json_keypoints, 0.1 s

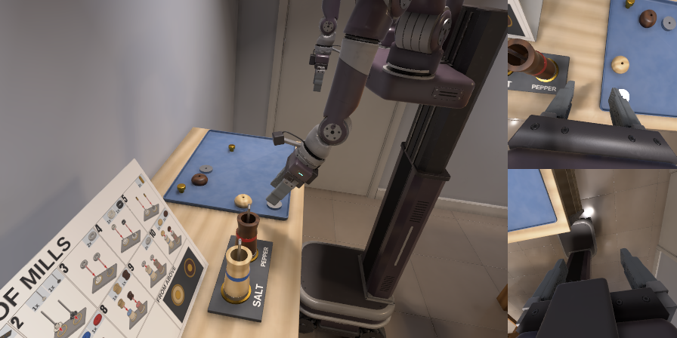R 266 -211 1064, 0 0 -100, 0 -100 0, 94. L 362 437 964, 50 -2 -87, -5 -100 0, 60. Base. Camera 347 1103 1431, 9 -85 -52, -98 -16 8
{"right": {"points": [266.2, -211.5, 1184.0, 265.9, -154.1, 1064.2, 266.0, -268.1, 1063.8]}, "left": {"points": [302.1, 439.6, 1067.9, 359.6, 397.0, 963.7, 363.8, 476.5, 963.9]}, "base": [0.0, 0.0, 0.000]}

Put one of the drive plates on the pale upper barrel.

{"right": {"points": [265.9, -211.8, 1183.8, 265.6, -154.3, 1064.1, 265.7, -268.3, 1063.5]}, "left": {"points": [306.4, 397.7, 1037.9, 360.7, 351.0, 933.6, 370.4, 430.1, 933.7]}}
